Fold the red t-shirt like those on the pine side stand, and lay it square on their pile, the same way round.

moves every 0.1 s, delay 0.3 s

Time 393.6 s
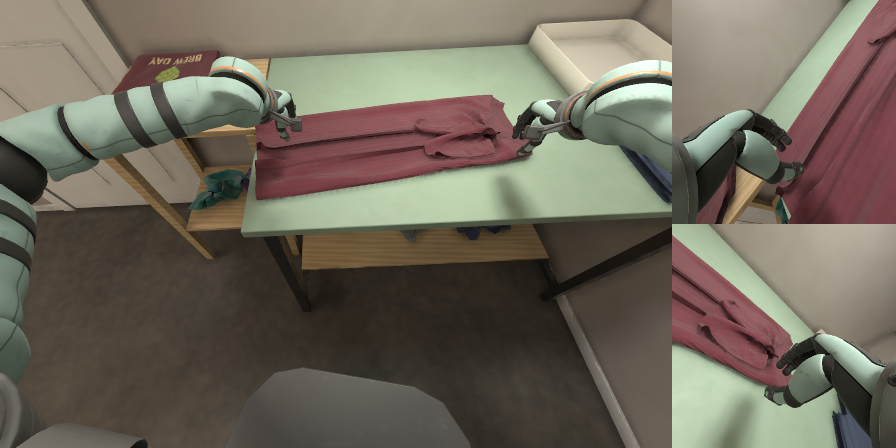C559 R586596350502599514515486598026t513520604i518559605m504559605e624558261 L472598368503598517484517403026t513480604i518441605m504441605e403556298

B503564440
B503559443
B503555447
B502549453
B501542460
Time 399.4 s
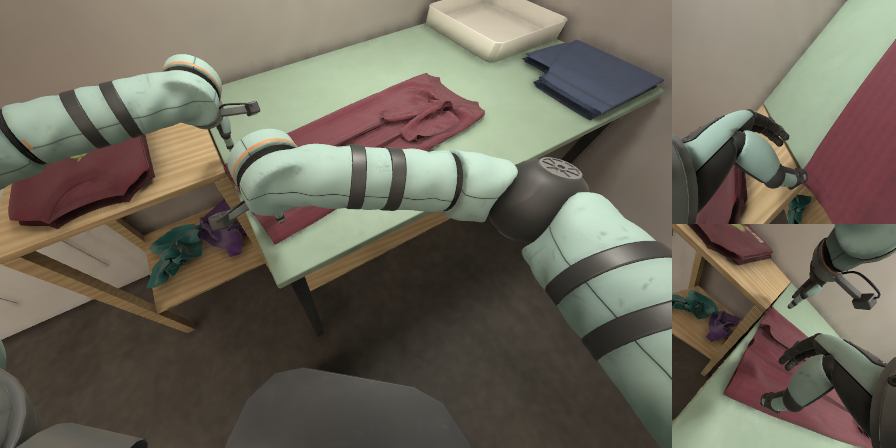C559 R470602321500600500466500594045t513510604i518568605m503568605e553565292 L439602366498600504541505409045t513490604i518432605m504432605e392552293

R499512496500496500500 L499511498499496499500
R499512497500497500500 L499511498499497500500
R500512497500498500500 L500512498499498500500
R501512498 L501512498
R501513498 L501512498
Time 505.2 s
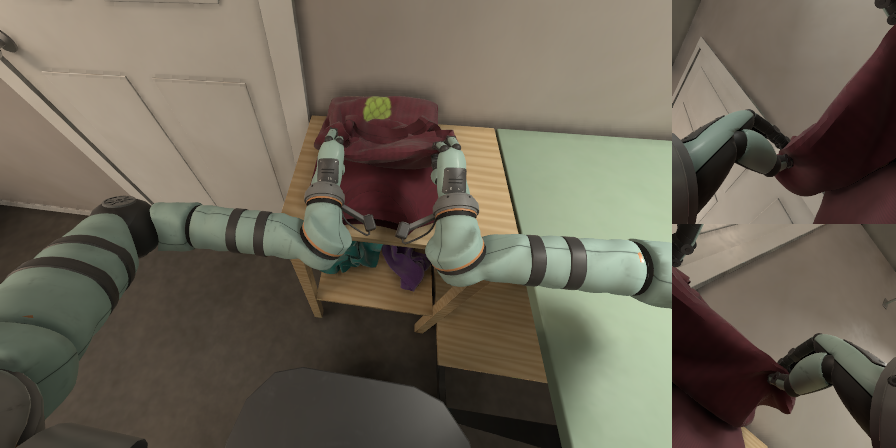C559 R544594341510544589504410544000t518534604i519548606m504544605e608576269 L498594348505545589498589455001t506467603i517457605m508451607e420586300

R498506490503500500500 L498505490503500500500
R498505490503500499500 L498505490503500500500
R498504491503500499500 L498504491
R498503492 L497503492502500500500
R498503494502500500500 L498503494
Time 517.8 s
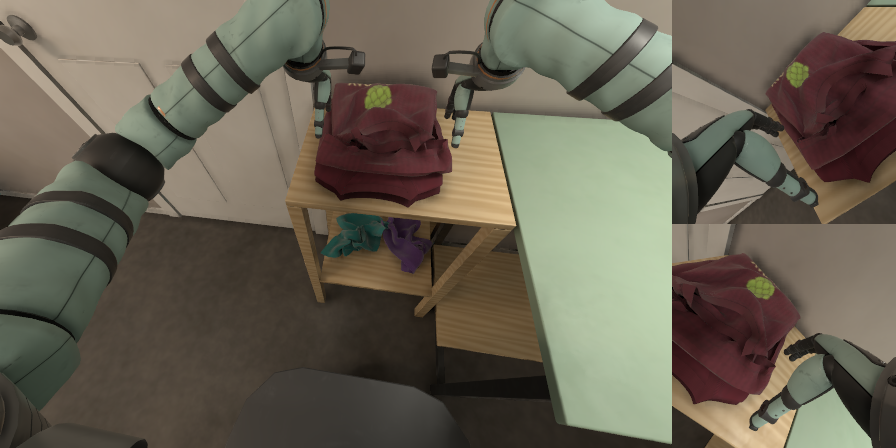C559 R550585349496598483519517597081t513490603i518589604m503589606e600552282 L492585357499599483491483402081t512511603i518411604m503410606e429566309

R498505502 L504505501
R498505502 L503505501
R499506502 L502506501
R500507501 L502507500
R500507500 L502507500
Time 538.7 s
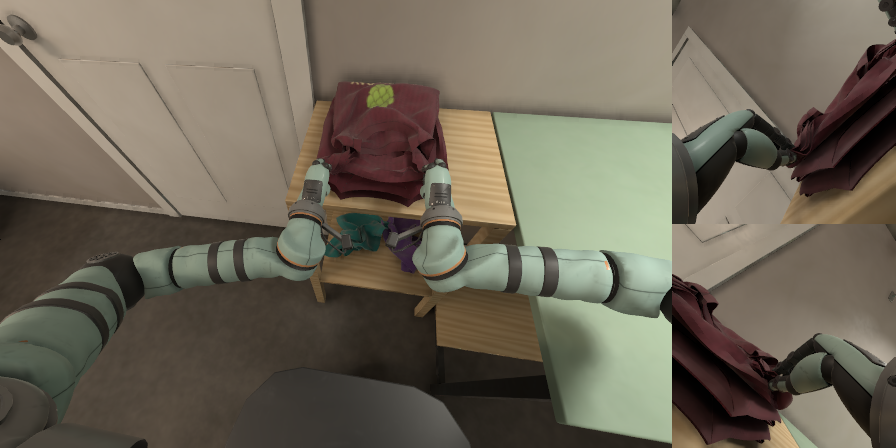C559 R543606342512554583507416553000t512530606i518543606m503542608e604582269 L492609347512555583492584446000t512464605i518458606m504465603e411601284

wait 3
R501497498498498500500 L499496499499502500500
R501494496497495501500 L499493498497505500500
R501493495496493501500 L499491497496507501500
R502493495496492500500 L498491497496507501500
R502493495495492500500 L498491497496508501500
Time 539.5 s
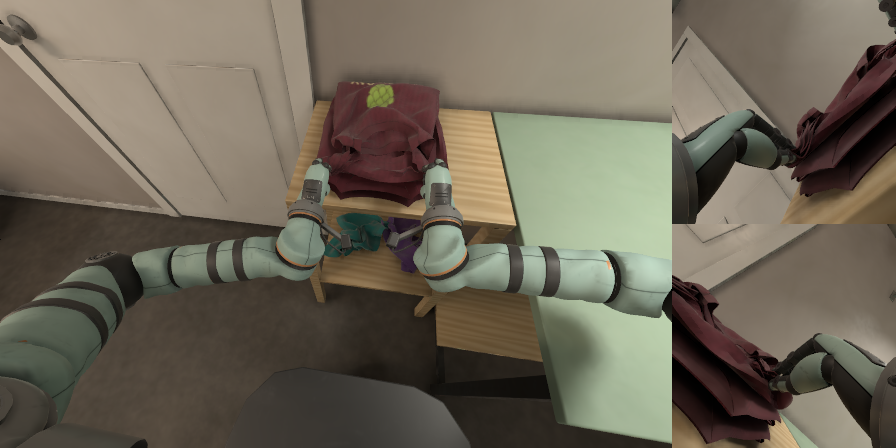C559 R543606342511555583507416555000t512530606i518543606m503542608e605581269 L492608347513555582491584446000t512464604i518459605m504465603e410600284

R503493494494491500500 L498491497495510501500e484476507
R503494494494489500500 L497492496494511502500e483473507
R503495494495489500500 L497494496494511502500e483474505
R504496493494488499500 L497496496495512502500
R504497494494488499500 L497497497495512502500
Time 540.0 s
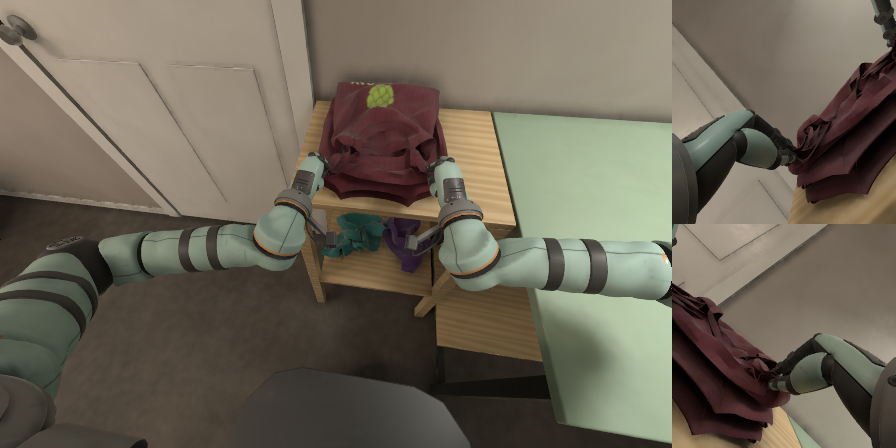C559 R544603339498562578498422562000t513530606i518543606m503542607e612571267 L491604346524562575481578441000t512464604i518459605m504465603e402591287

R504498494494488499500e510476492 L496497497495512503500
R505499494494488499500m502485491e508477492 L495498496495512503500
R505499494495488498500 L495498496495512503500
R505500495495488498500 L495499496496512503500
R505501495495489498500 L495499497496511503500
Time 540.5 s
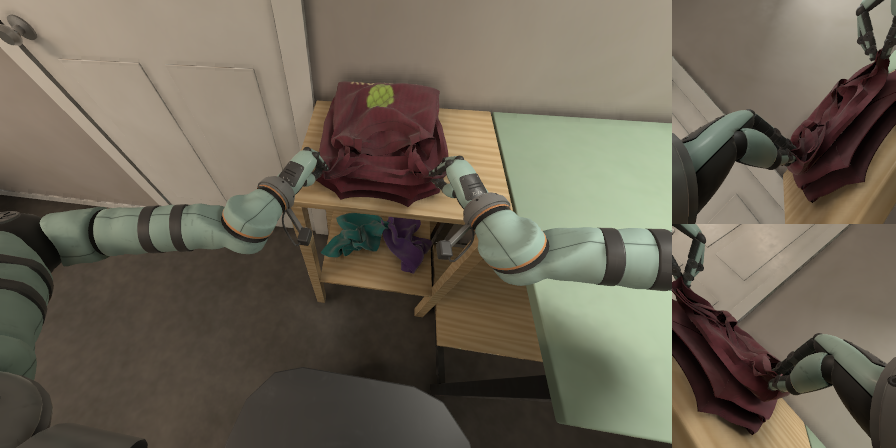C559 R545602336482571569482429568000t513530606i518543606m503542607e620558262 L490603344536570561464571440000t511464604i518460605m504465603e393577288

R505500495496490498500 L496499497497510503500
R504501496497492499500 L496500497497509502500
R503501496497493499500 L497499498498507502500
R502500497 L498498498499504502500
L499498498
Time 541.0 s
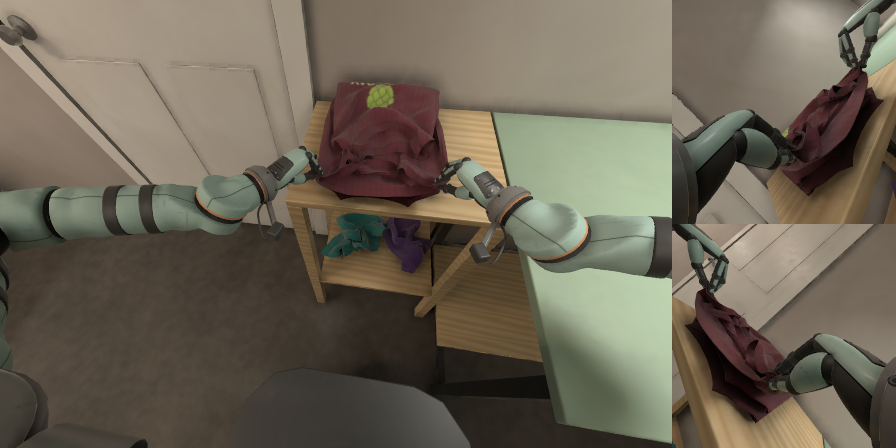C559 R548603333472577557465436569000t513530606i518543606m503542607e624550257 L488604342544577547447564444000t511464604i518460605m504465603e388566287

hold
hold
R500498499
hold
hold
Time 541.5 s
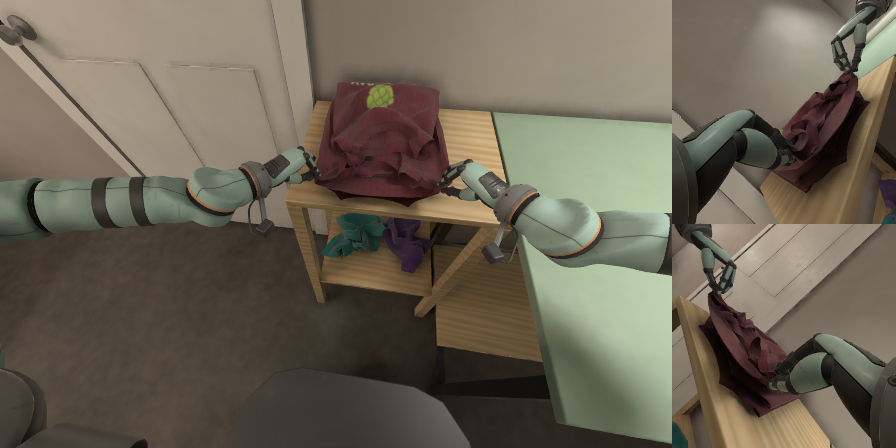C559 R549604332469579553460439568000t513530606i518543606m503542607e624549255 L487604341545579542442561446000t511464604i518460605m504465603e386563287

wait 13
R501501499500499500500 L499501500
R502503500 L499503500
R503504501 L499504500
R503504501 L499505501
R502504500 L499505501
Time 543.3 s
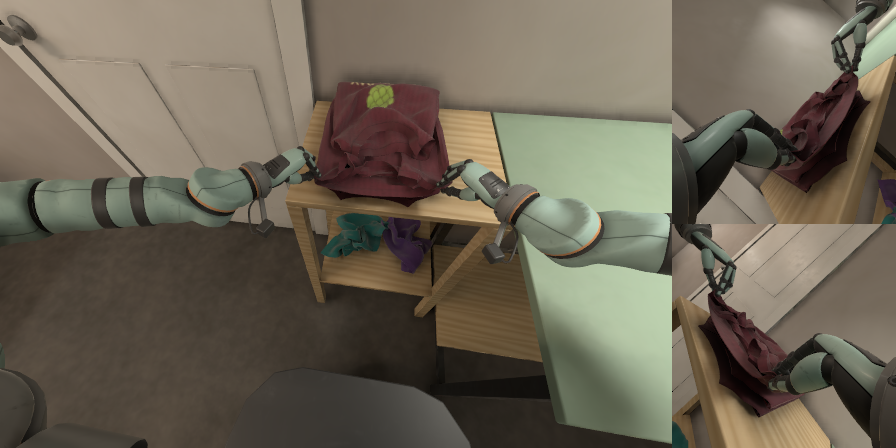C559 R549605332468579553460439568000t513530606i518543606m503542607e625549255 L487605342545579542442561446000t511464604i518460605m504465603e387563287

R502503500 L499503500
L499501499
hold
R500499499
hold
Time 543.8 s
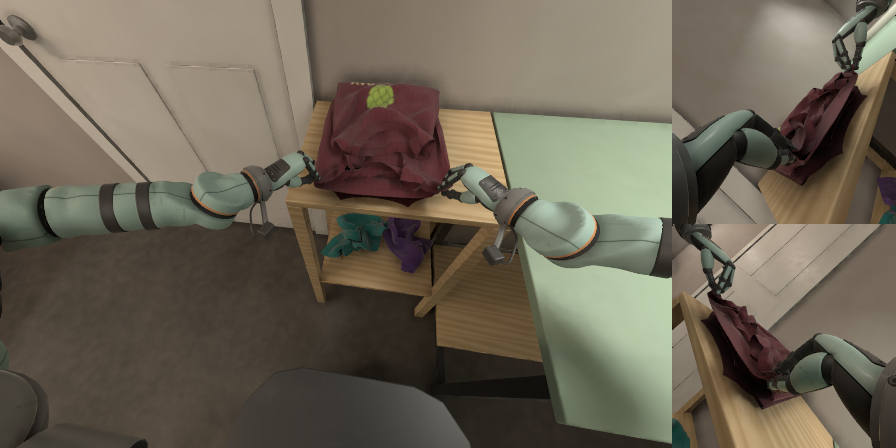C559 R550608333468579553460439568000t513530606i518543606m503542607e625552255 L486608342545579542442561446000t511464604i518460605m504465603e387566286

hold
Rt502526489i498487494m501495496 Lt504480491i498510495m500497500
Rt500494501i500516503m499521502 Lt501512503i500481504m498474506
Rt500465499i500540501m500542500 Lt501538501i502457501m499451503
Rt500457497i500544498m500544498 Lt500548499i501455499m500452502
Rm501529496 Lt501538496i499469496
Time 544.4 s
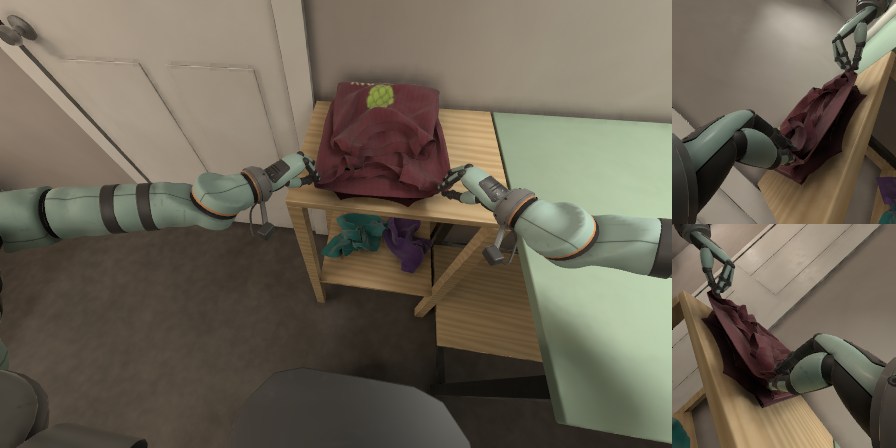C559 R550608333468579553460439568000t513530606i518544606m503543607e625552255 L486608342545579542442561446000t511463604i518459605m503463603e387566286

Rt500484496 Lt501519496i498485496m501487497
hold
hold
hold
hold
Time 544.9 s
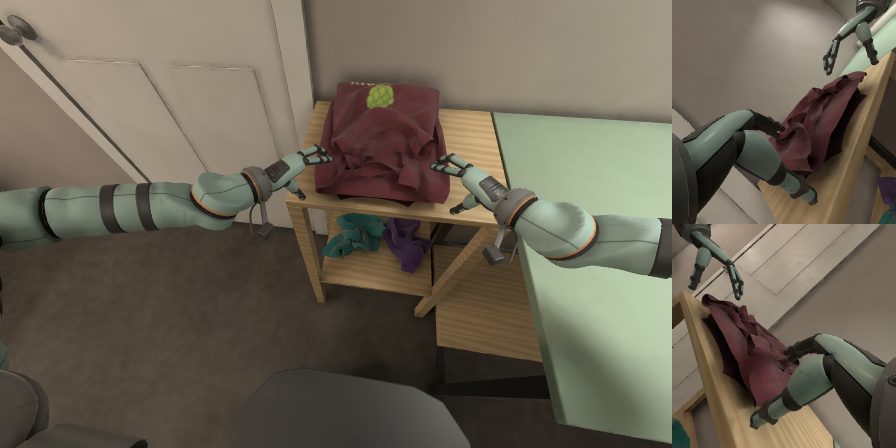C559 R550608333468579553460439568081t513490603i518588604m504589606e625552255 L486608342545579542442561446081t513510603i518412605m503412606e387566286

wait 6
R502498496 L497498497
R505498493e502495497 L494497495
R505496491500500499500e503493495 L493496493499500500500
R505495491499500498500 L492496492499500501500
R504494491498500498500 L493494492498500502500
R502493491497500498500 L495492493497500502500
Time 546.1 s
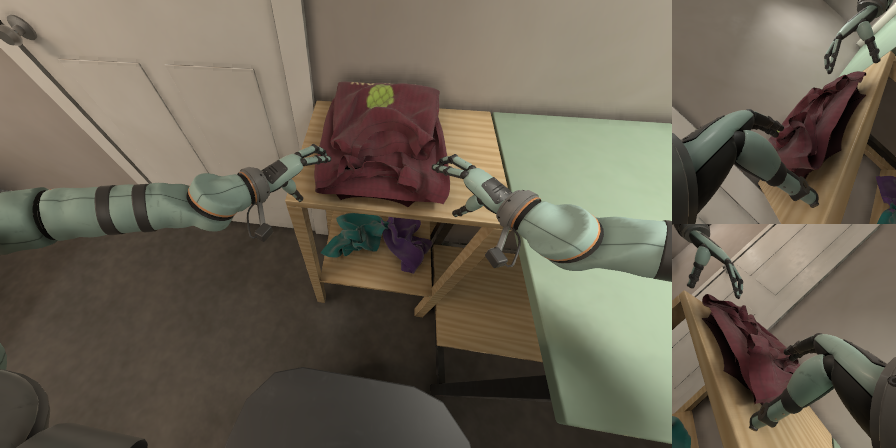C559 R551608332468579553460439568081t513489603i518589604m504589605e625551253 L485607341545579542442561446081t513511603i518411604m503411605e385565285

R501490493494501497500 L497489493496499504500
R499486494492502495500 L498486493494498507500
R499483494490503494500 L499483494491497509500e507460511
R499482495487504493500 L499482495490496510500e512459512
R498483497487505493500 L500483497490495511500
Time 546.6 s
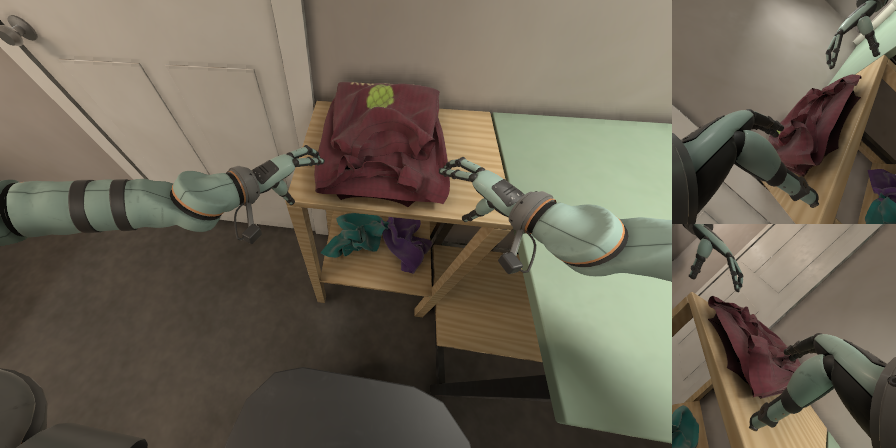C559 R553605327472583548458444572081t513489603i518589604m504589605e626544251 L481604338541583538440556443081t513511603i518411604m503411605e383558284

R497485499488505494500 L501486499489495510500
R497487501487505494500 L503487500489496509500
R495488503487505494500 L505487501490496509500
R493488504488505495500e471467515 L507488502490495508500
R493489504489505495500e472472513 L509489502490495508500
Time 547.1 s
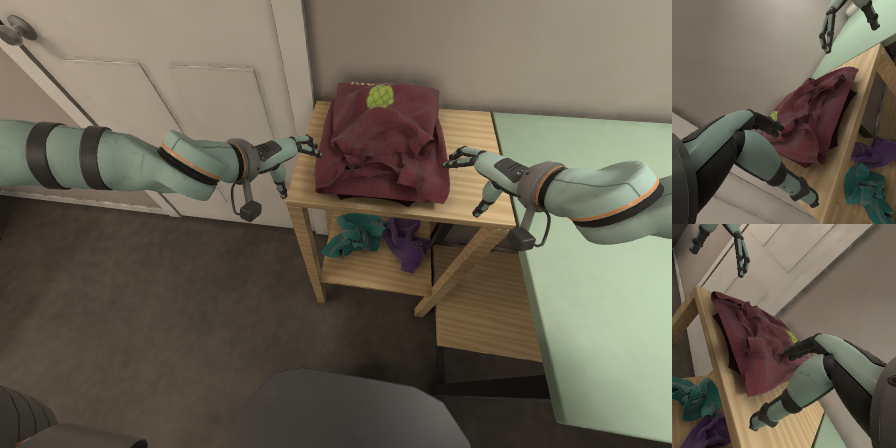C559 R553597325486594530459467585081t513489603i518589604m504590605e620524255 L481597336522594524437533430081t513511603i518411604m503411605e389538289

R492490504489506495500e470475514 L510490502490495508500
R491491505489506495500e468477514 L511491502491495507500
R489491507489505496500e470483514 L512492503491495506500
R489493507490505497500e475490513 L512493504491496506500
R490494507491505498500e481497513 L512493505492496505500
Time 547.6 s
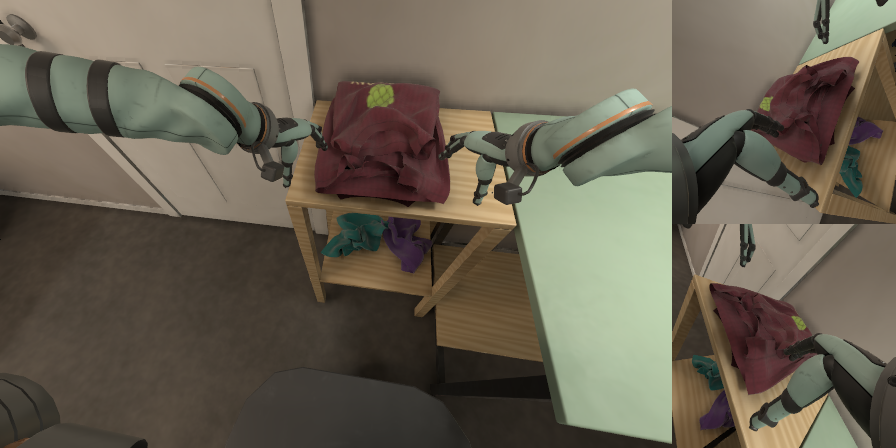C559 R550592327497600509465491593081t513489603i518589604m504590605e605507262 L484591337506600507440509420081t513511603i518411604m503411605e399527295

R491495507492505498500e487504513 L511495504493496505500
R492496507493505498500e491508513 L510496504494496504500
R493497506494504498500e492508512 L509496505495497503500
R495497503496502499500 L506497503497498502500
hold
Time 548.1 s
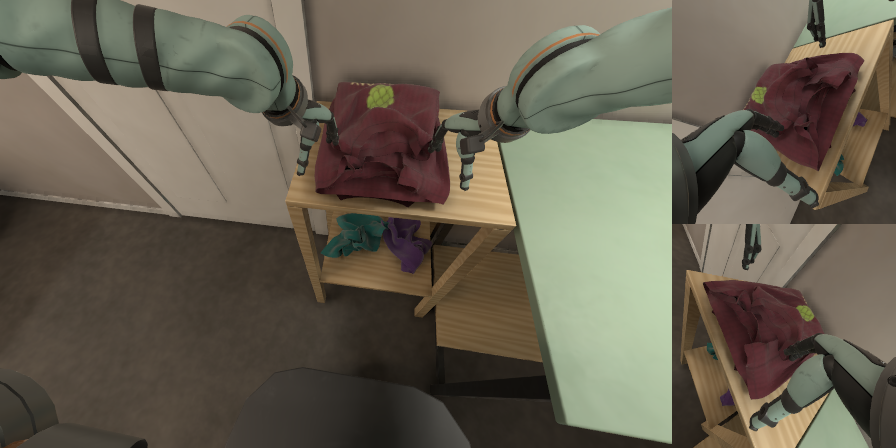C559 R545589331503599490474510596081t513489603i518589604m504590605e593502268 L490589339495599490447489416081t513511603i518411604m503411605e412521301

hold
hold
L500498499
R499499500 L501498500
R495499502 L502499501
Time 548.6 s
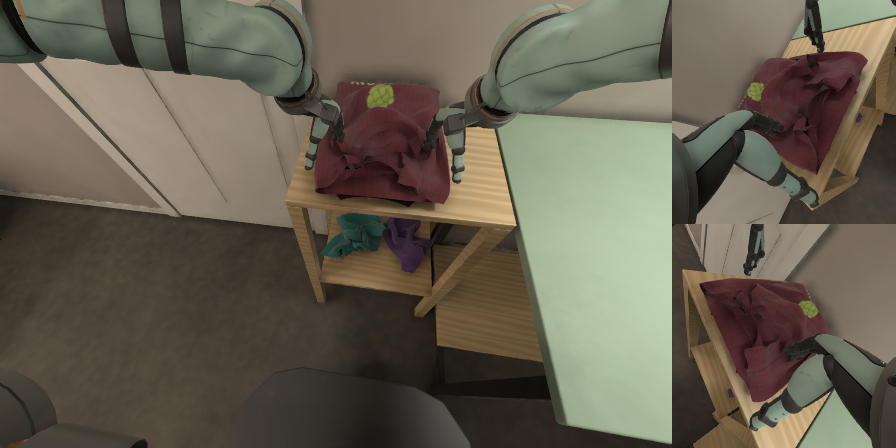C559 R543588333504599483478517596081t513489603i518589604m504590605e591503271 L493588340492598485450483415081t513511603i518411604m503411605e417520302

R492499503 L503499502
R490499503 L503499502
R490499503 L503499502
R490499503 L503499502
R489500504500500501500 L504499503
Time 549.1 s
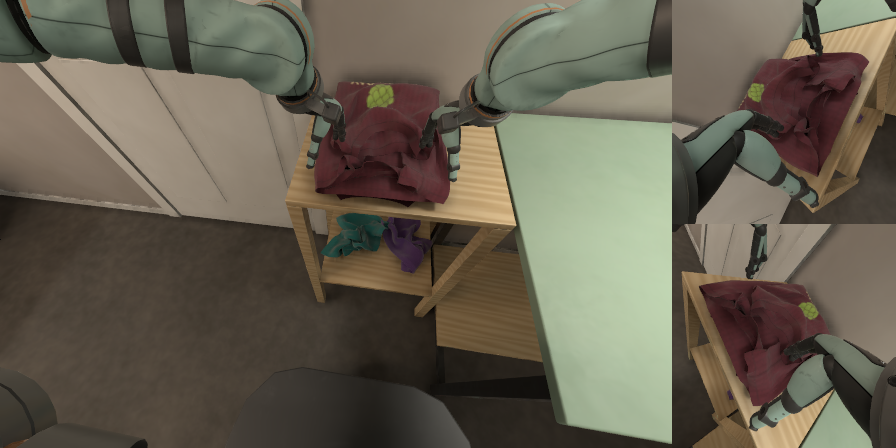C559 R541588334505599483478517596081t513489603i518589604m504590605e589503272 L494588341492599485450483415081t513511603i518411604m503411605e418520303

R489500504 L504500503
R489500504 L504500503
R489500504 L504500503
R489500504 L504501503
R489501504 L504501503
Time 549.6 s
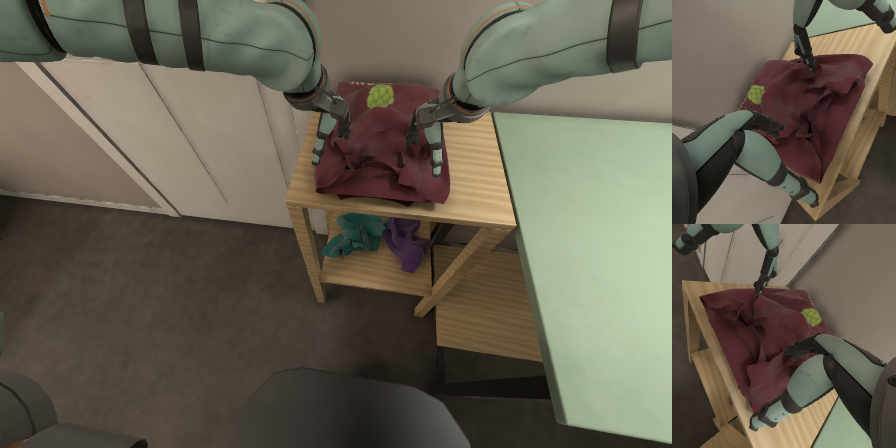C559 R535589337504599483478517596081t513489603i518589604m504590605e585505275 L496588343492598485450483415081t513511603i518411604m503411605e420521304

R490501504 L504501502
R491501503 L503501502
R492502503 L503502502
R493503502 L503503501
R495503501 L502503500
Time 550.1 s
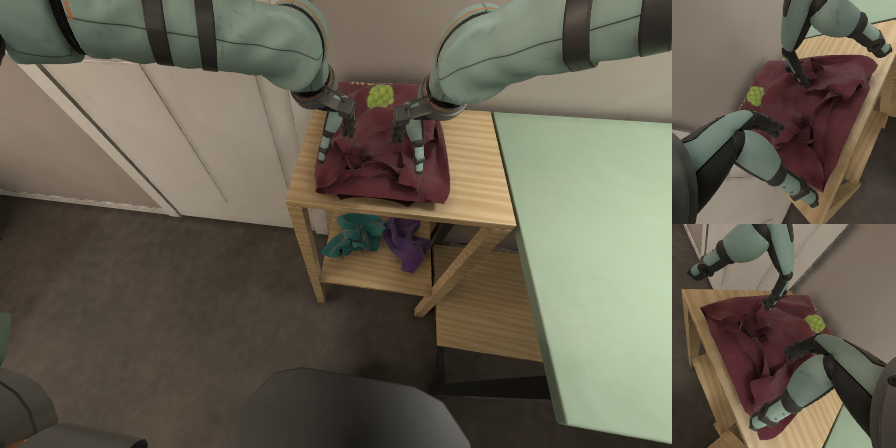C559 R529590340504599483478517596081t513489603i518589604m504590605e579506279 L498590345492598485450483415081t513511603i518411604m503411605e423522305

R496502500 L501503500
R497503500 L501504499
R498507499 L501506499
R499511499e494506505 L501508499
R500514499 L501511499
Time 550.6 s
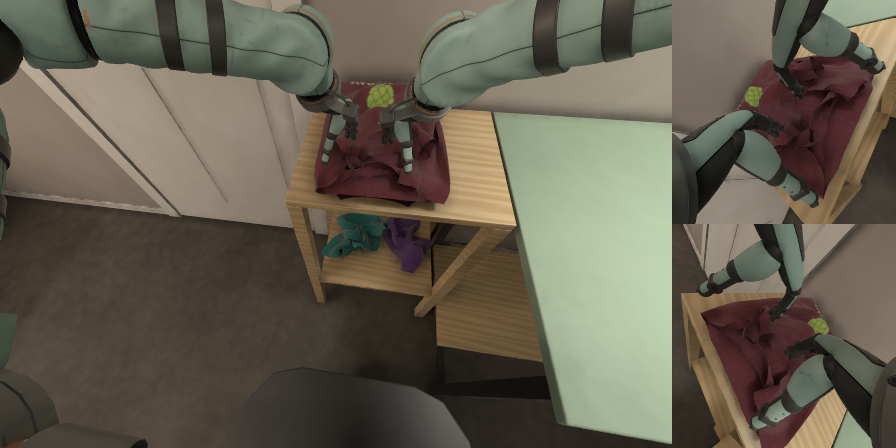C559 R525592341504599483478517596081t513489603i518589604m504590605e576508281 L499592346492598485450483415081t513511603i518411604m503411605e424524306

R500515499 L501514499
R499517498 L501515499
R499516498 L500514498
R500514499 L500512498
R500511499 L501509498
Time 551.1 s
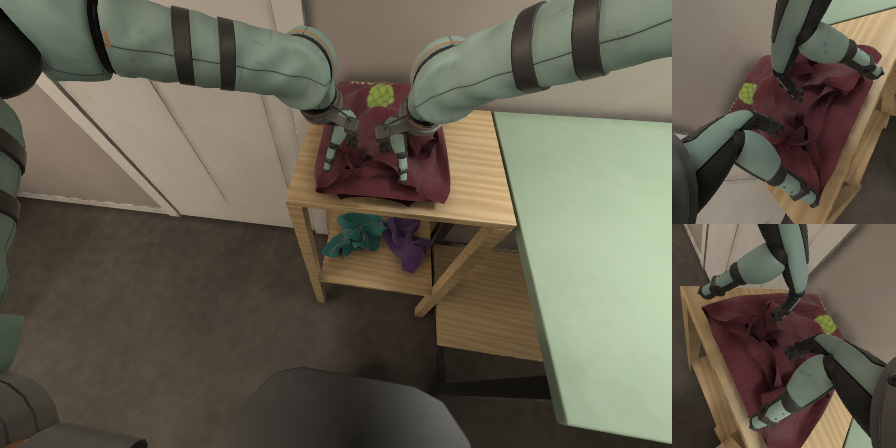C559 R524599341504599483478517596081t513489603i518589604m504590605e574510283 L500598346492598485450483415081t513511603i518411604m503411605e425527307

R500506497 L501506498
R500502495 L500503495
R499500491 L500501489e502498500
R499500486e505502500 L500500485
R499500483e507503500 L499499482
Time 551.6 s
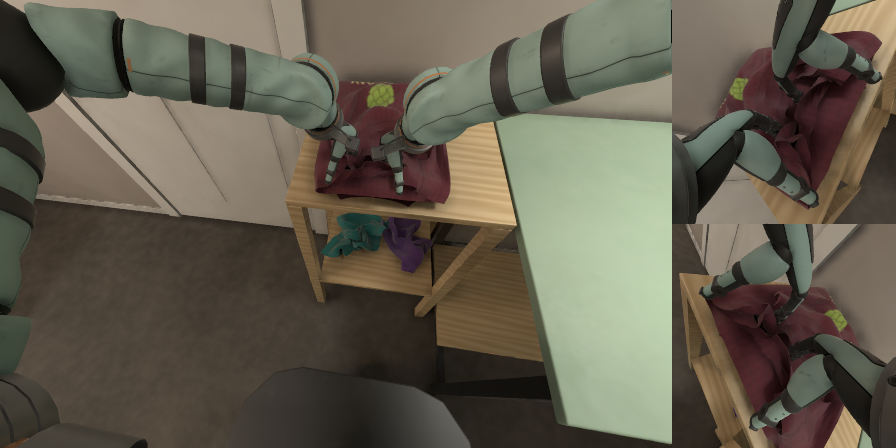C559 R524606341504599483478517596081t513489603i518589604m504590605e572514285 L500605346492599485450483415081t513511603i518411604m503411605e426531308

R499499483e504500499 L499499481
R499500484 L499500483
R499499485 L499500484
R499499484 L499500484
R499500483 L499499483
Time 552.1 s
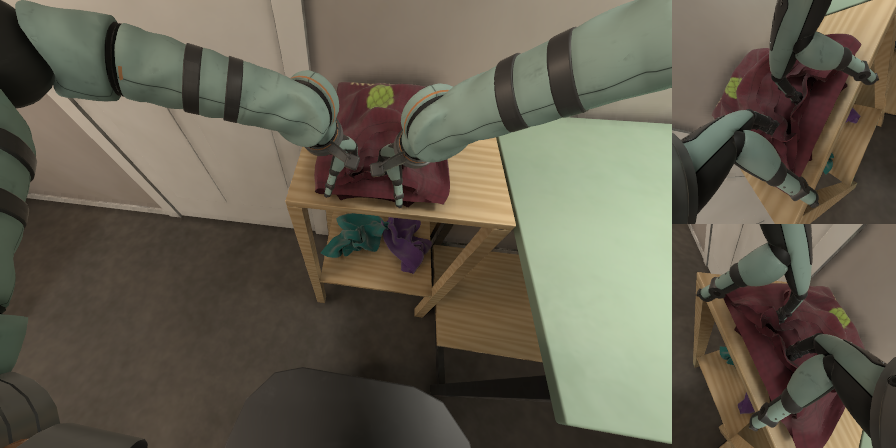C559 R523607335504599484478517596081t513489603i518589604m504590605e574513285 L500606339492599485450483415081t513511603i518411604m503411605e425529308

R500500483 L499499483
R500499484 L499500484
R499499485 L499500485
R499499486 L499499486
R500499487 L499499488
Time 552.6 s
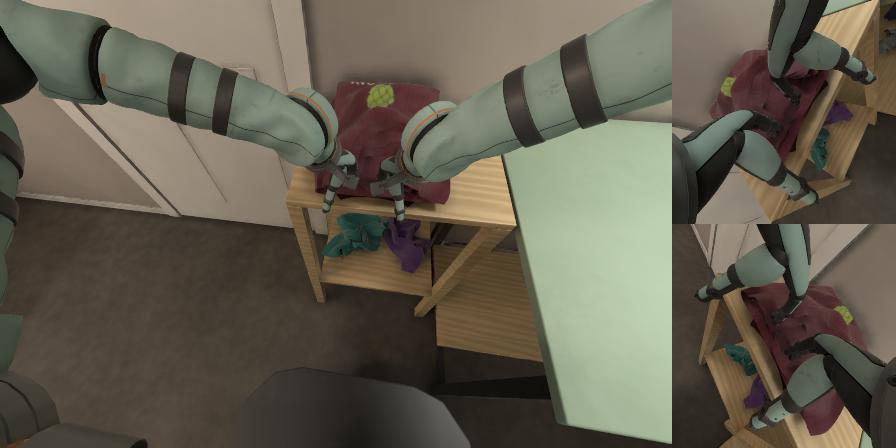C559 R523608326504599484478517596081t513489603i518589604m504590605e575511283 L499606330492599485450483415081t513511603i518411604m503411605e424527307

R500499488 L499499489
R501499490 L499498491
R501498492 L499497492
R500496493 L500496493
R500494494 L500495494
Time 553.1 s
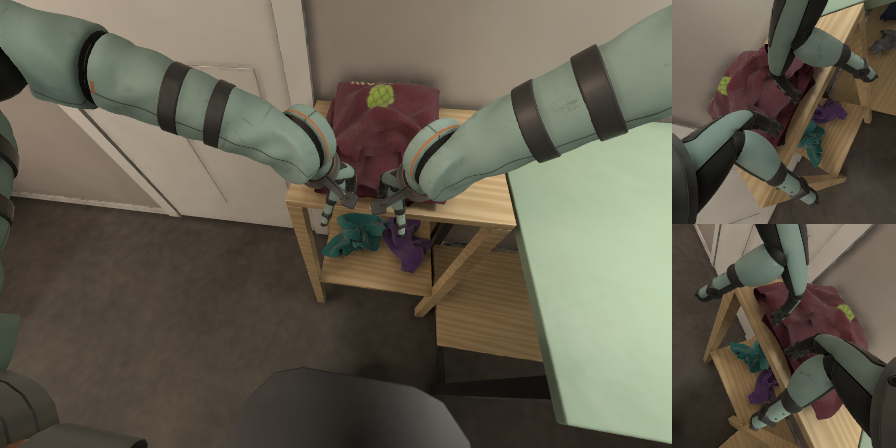C559 R522608319504599484478517596081t513489603i518589604m504590605e576509282 L498607323492599485450483415081t513511603i518411604m503410605e423527307

R501491495 L499493495
R501490495 L498491495
R501489495 L498490495
R500489495 L499489496
R500489496 L499489497
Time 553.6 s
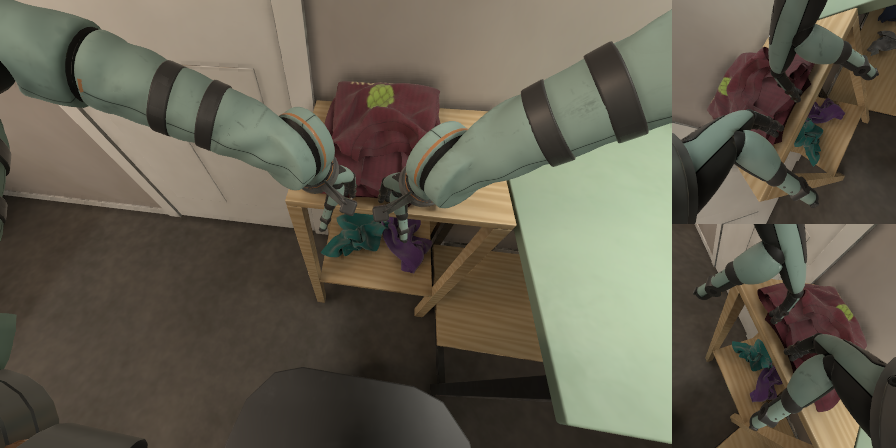C559 R523606316504599484478517596081t513489603i518589604m504590605e577507280 L498605320492599485450483415081t513511603i518411604m503410605e422525306

R501489497e499492495 L499490497
R501489498 L499491497
R501492498 L499492498
hold
R500498499
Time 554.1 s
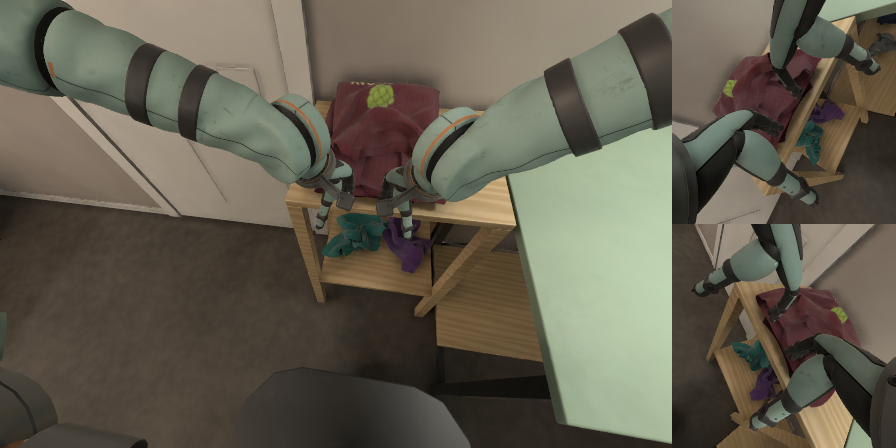C559 R523600315504599483478517596081t513489603i518589604m504590605e577503277 L497600319492599485450483415081t513511603i518411604m503410605e421522304

hold
hold
R504496500503501501500t500510502i500496501m500495500 L499496501503500499500t500496501i500508501m500504500
R508494502505502501500t500516502i500490501m500490500 L499493503506499498500t500490501i500514501m500510500
R509493504507503501500t500516501i500488501m500488500 L498492504507498497500t500488501i500514501m500512500
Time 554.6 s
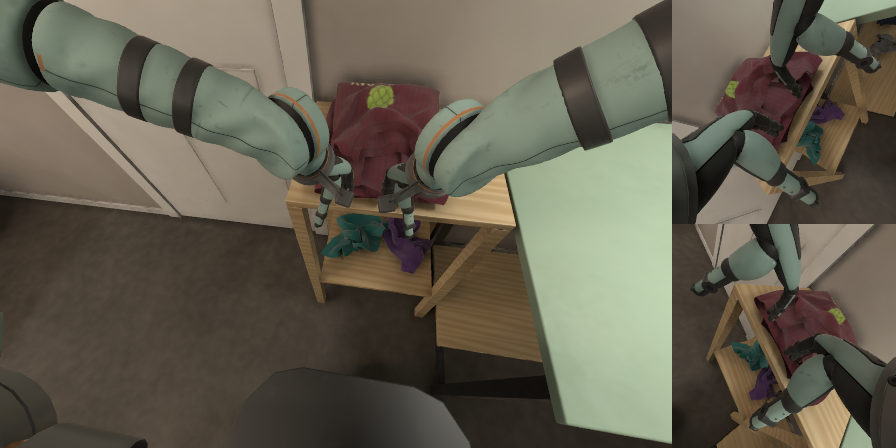C559 R523599314504599483478517596081t513489603i518589604m504590605e577501276 L497599319492599485450483415081t513511603i518411604m503410605e420521304

R510492505508503502500t500512500i500488500m500488500 L497492506507498496500t500487500i500512500m500512500
R510491505509503502500t500510500i500489500m500488500 L497492507508497496500t500488500i500512500m500512500
R511491506510503502500i500489500m500488500 L498492508509497496500t500487500i500506500m500512500
R512492507511504502500t500506500i500499500m499500500 L498492508510497495500t500494500i500505500m500505500
R512493507511504501500t501515498i500494500m500498500 L498492509510497495500t500495500i500503500m500505500
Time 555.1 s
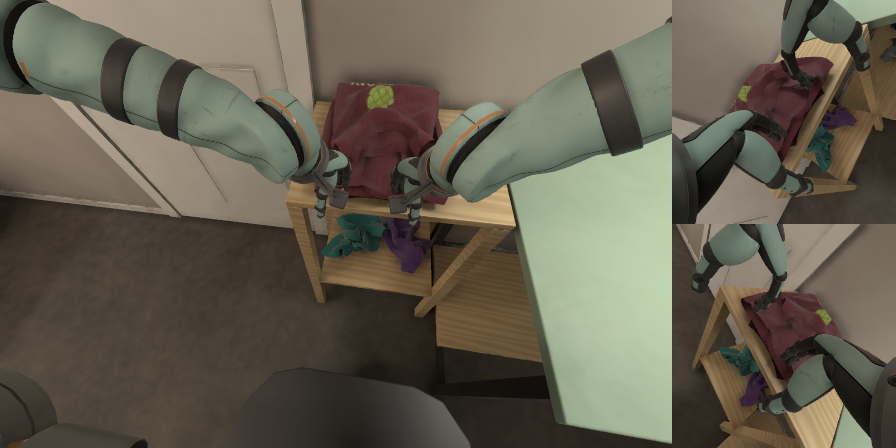C559 R527596317501600493482507598058t513506605i518576606m504577605e582502274 L496596322497600494452493413061t513499604i517427605m503423605e417521303

R511494508512504501500t500502500i500496500m500496500 L498493509511497495500t500501500i500501500m500501500
R510495509513504502500t500507499i500492499m500493499 L498495509511496495500t500492499i500505499m500504499
R509497509513504501500t499495501i500498500m500496500e507512504 L499497510512496495500t500499500i500501500m500502500
R509498510513504501500t500496500 L500499511512496495500t500494500i500505500m500503500e501511504
R507499510513504501500i500502500e509519507 L500500511512496495500t500501500i500499500m500501500e503511505
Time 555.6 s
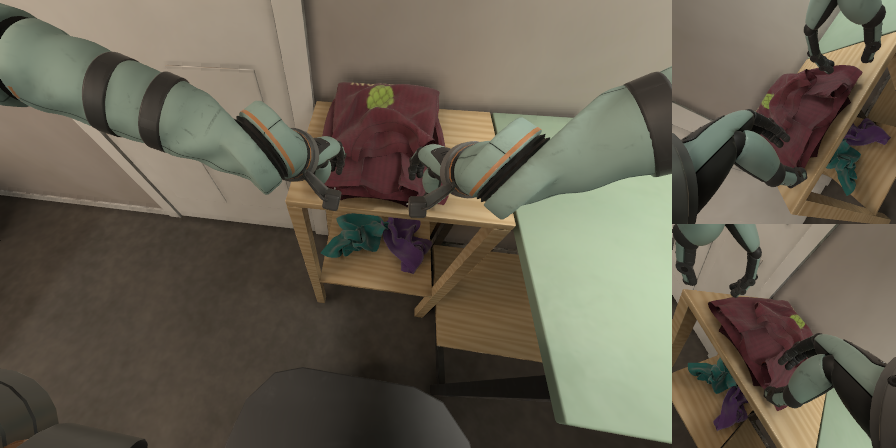C559 R533593322498599514489486598035t513519604i518566606m504568605e591505273 L495592328506599513457515411041t513488604i517435605m503434605e413523302

R507500510513504501500t500498500e512525508 L501500510512497495500t500501500
R507500510512503500500e510523507 L502500510512497496500m500499500
R507500510512503500500e508525507 L501500510512496496500
R506501510513503500500e509528508 L501501510512496496500
R505501510512503500500e509530506 L501502510512496496500
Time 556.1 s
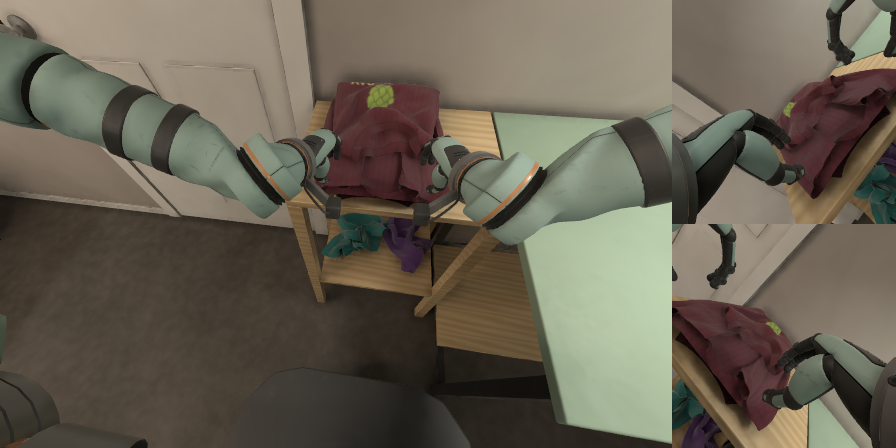C559 R538592329498592538497462592037t513515604i518564605m504564605e596514275 L495592335513593536466538414035t513484604i517437605m503437605e414529304

R505502510511503500500e509530505 L501503509511496497500
R504502509511503500500 L501503509510497497500
R503503508510502500500 L500504508509497497500
R502502508509502500500e502521504 L500504507508497497500
R501502507508502500500e503523503 L501503506507497498500
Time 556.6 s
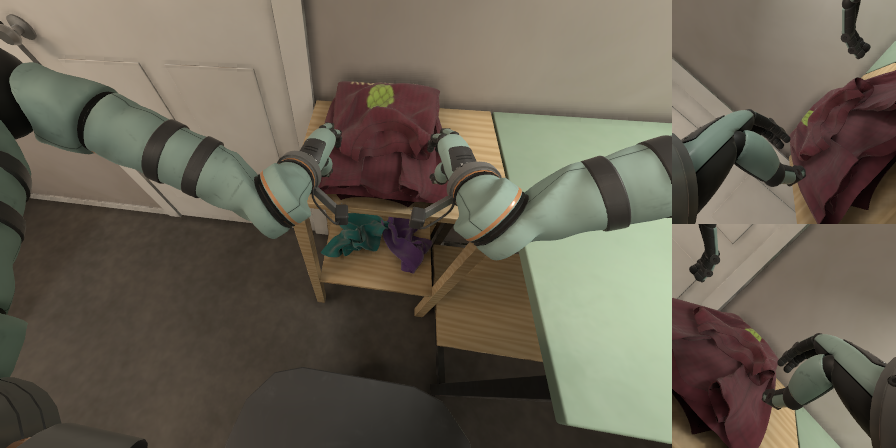C559 R541592336501582558502442582037t513515605i518564605m504564605e601528278 L496593341516581556476558422037t513485604i517436605m503436605e417538307

R501502506507502500500e499518504 L501503505507498499500
R501501502e499510502 L500501503504499499500
hold
L500498498
hold
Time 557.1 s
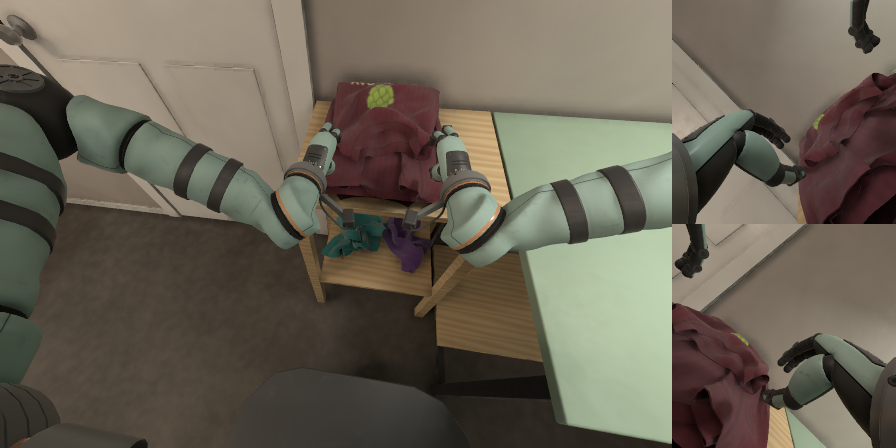C559 R543594341504571570505430571037t513515605i518564605m504564605e601539280 L496595346516571568483570431037t513486604i517436605m503436605e419546309

L500499499
hold
R500498502499500500500 L501499501499500501500
R500498506496500500500 L502498505496500501500
R501497509493500500500 L503497509493500501500
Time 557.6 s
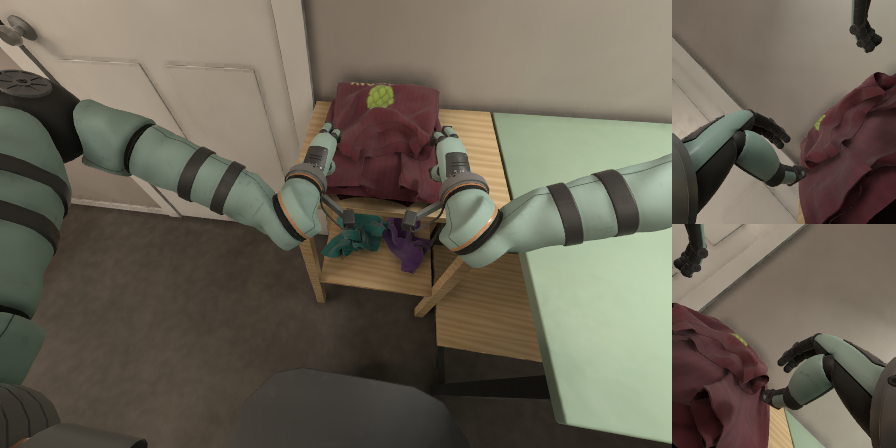C559 R543595341504571570505429571037t513515605i518564605m504564605e602540280 L496596347516571569483571431037t513486604i517436605m503436605e419547309

R501497510491500500500 L504497511492499502500
R501497511491500500500 L504498512491499502500
R502498512491500500500 L504498513490500502500e506484500
R502498512490499500500 L505498513490500502500
R501497512490499500500e493485501 L505498512491500502500
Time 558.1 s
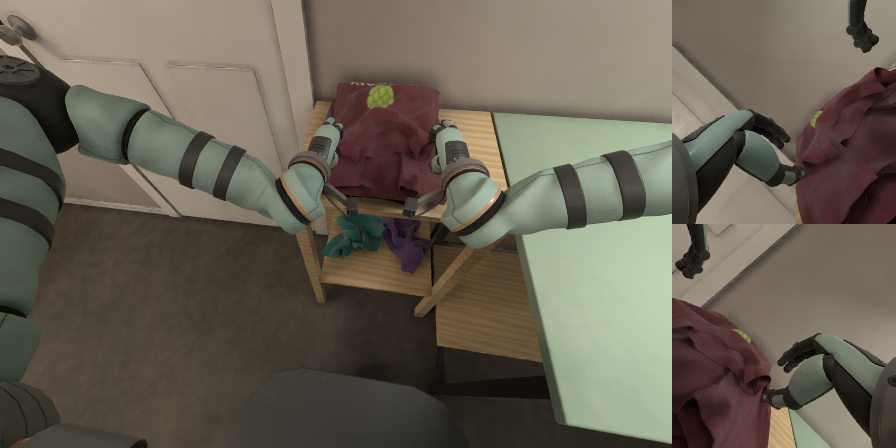C559 R543594345504577563505437577037t513515605i518564605m504564605e601536280 L498596351514577562482564425037t513486604i517436605m503436605e421543309

R501497511491500501500e492488502 L504499511491500502500
R501498510492500501500 L503499510492500502500
R501497508493500500500 L502499508494500502500
R501497505494500500500 L502500506494500501500
R501500504495500500500 L501502504495500501500
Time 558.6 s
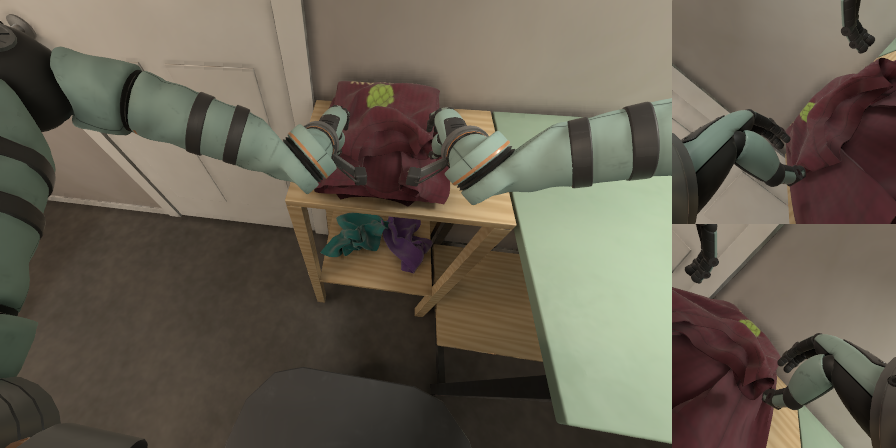C559 R544594352503588548505452587037t513515605i518564605m504564605e598528280 L500596357511588547480548415037t513486604i517436605m503436605e424536309

R501503503496500500500 L501504503496500501500
R501506503497500500500 L501506502497500501500
R500509502498500500500 L500508502498500501500e507503502
R500511501498500500500 L500510501498500500500
R500512500498500500500 L500509500498500500500
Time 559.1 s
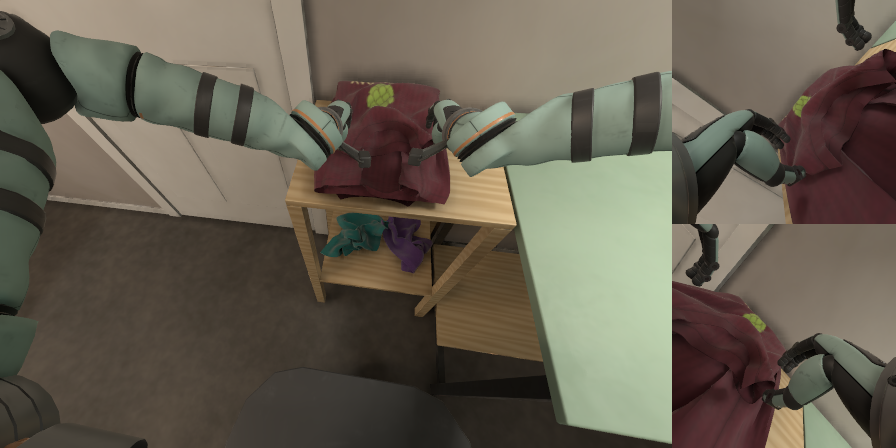C559 R545595355502592538505462592037t513515605i518564605m504564605e596526280 L501598361508592537479538410037t513486604i517436605m503436605e426534309

R500511500 L500509500
R500508499 L500508500
R500506499e496503503 L500505499
R500502499e495501503
Re499502501
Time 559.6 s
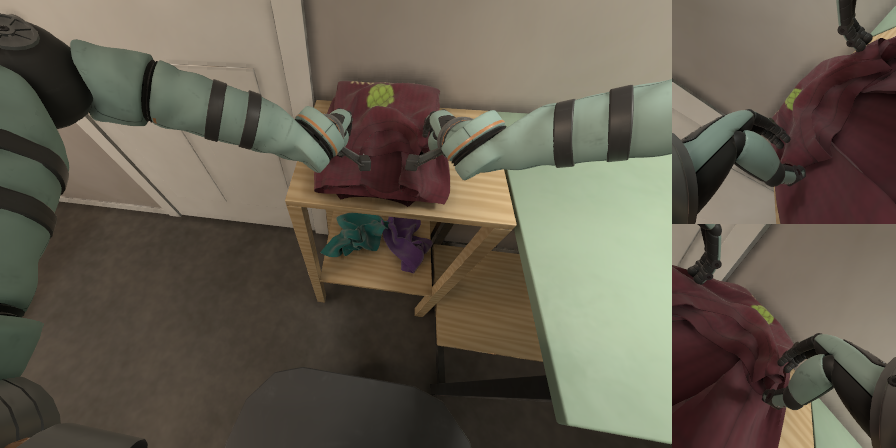C559 R545602356502594535505465594037t513515605i518564605m504564605e595529282 L501604362507594534479534409037t513486604i517436605m503436605e428537310

hold
hold
Rt500505500i500495500m500495500 Lt500495500i500504500m500505500
hold
Rt500505500m500495500 Lt500495500i500504500m500505500
